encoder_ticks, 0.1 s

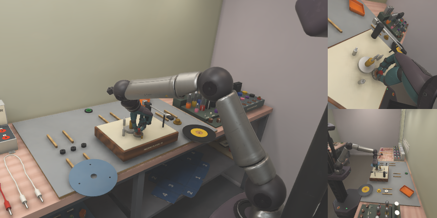R joints -20 37 -3 72 145 -79 -73, 611 62 111, 0 0 -100, 18 -98 0, 10, tips 15 34 124, 23 58 125, 6 59 125, -10 40 63, -21 40 57. Torso joints 597. Base. Camera -126 645 637, 65 -64 -41, -66 -74 11
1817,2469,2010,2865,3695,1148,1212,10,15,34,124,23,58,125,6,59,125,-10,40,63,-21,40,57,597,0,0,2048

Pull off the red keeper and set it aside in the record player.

1817,2459,2013,2850,3695,1128,1200,0,15,39,123,23,55,124,6,56,124,-10,40,61,-21,40,55,597,0,0,2048
